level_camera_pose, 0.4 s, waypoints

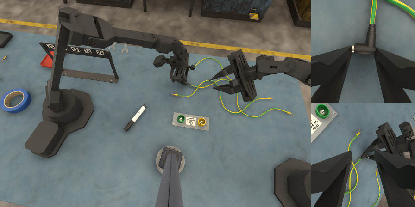R 201 462 317, -59 76 28, -44 -59 68, 27. L 130 634 446, 28 95 -10, -32 -1 -95, 26. Camera 648, 0 89 46, 100 0 0
R550616329441576528456441568027 L533658362528595490468499405026

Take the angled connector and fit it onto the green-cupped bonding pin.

R549619331441575528457440568027 L532652360531594483476490403016
